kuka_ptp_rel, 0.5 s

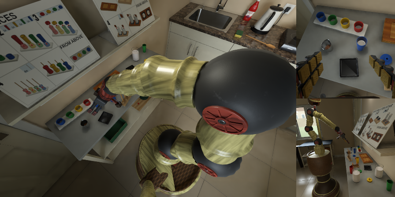R joints -12 -25 35 123 45 21 -56, 469 164 207, 46 35 -82, 51 -86 -9, 101. Torso joints 155. Base. Camera 26 148 811, 40 -34 -85, -65 -76 0

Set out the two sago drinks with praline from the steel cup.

PTP_REL {A1 0.05, A2 0.01, A3 0.20, A4 -0.17, A5 0.08, A6 0.01, A7 -0.12}
SET_torso({t1 -39.6})
